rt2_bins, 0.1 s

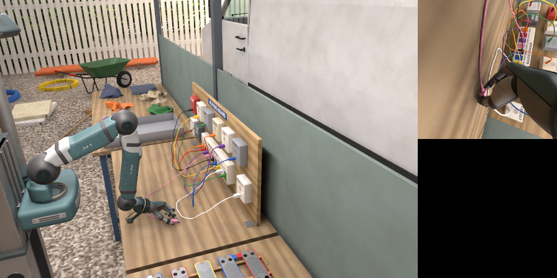R 521 15 13, 61 -50 -62, 63 78 0, 9, tips 15 30 125, 15 63 126, 6 44 74. Base. Camera 321 -1251 964, 27 88 -40, 95 -31 -4

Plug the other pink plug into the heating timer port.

0 128 128 128 128 128 128 250 128 129 128 128 126 128 128 128 128 128 128 128
